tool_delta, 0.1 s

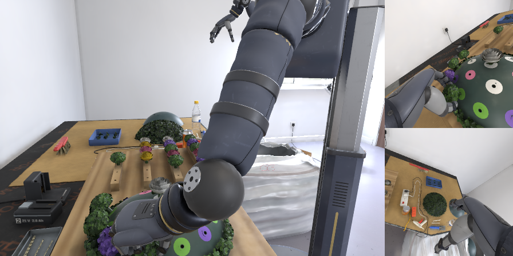R 160 -133 1440, 0 100 0, -93 0 37, 96, tips 15 -12 123, 21 106 124, 4 106 125, -13 107 122, -28 104 102. L -81 309 380, -6 94 33, 96 14 -23, 37, tips 15 -19 124, 23 -72 126, 6 -72 125, -10 -43 56, -22 -42 50. Base. Camera 471, 0 24 97, 100 -1 0

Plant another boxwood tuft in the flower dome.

R500500500 L503499506500500500486t499490499i500504499m499505498r500500500l500500500
